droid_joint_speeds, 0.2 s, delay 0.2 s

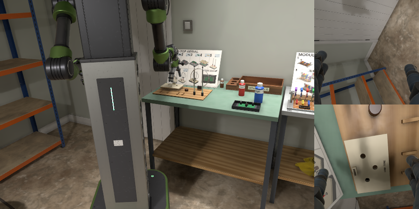R joints 10 13 86 -16 -63 -156, 596 -341 836, -1 0 -100, -85 53 1, 126, tips 0 -76 145, 12 74 146, -12 74 146. L joints 1 -50 137 1 -67 -1, 316 222 901, 87 0 -50, -50 0 -87, 126, tips 0 75 145, 12 -74 147, -12 -74 147. Torso joints 657. Base. Camera -1258 -238 1367, 93 3 -37, 1 -100 -6

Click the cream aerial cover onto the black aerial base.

[-0.01, 0.00, -0.01, -0.01, 0.01, 0.01, 0.00, 0.000, 0.000, 0.000, 0.000, 0.000, 0.000, 0.000, 0.000, 0.000, 0.00, 0.00, 0.00, 0.00, 0.00, 0.00, 0.00, 0.000, 0.000, 0.000, 0.000, 0.000, 0.000, 0.000, 0.000, 0.000, 0.000, 0.000, 0.000, 0.00]
